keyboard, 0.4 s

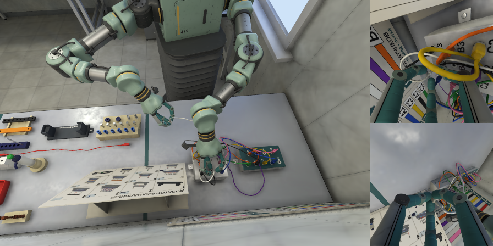R -72 628 327, 54 79 -29, 69 -61 -38, 4, tips 0 -8 142, 11 3 143, -11 4 143. L 104 662 132, 19 79 -58, -29 61 74, 21, tips 0 17 147, 16 -9 146, -17 -10 147. Base. Camera 777, 0 89 45, 100 0 0

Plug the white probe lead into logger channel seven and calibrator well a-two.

R> z8 L> r3 w1 x11 thumb 0 -4 -2 index -3 2 -2 middle 4 2 -2
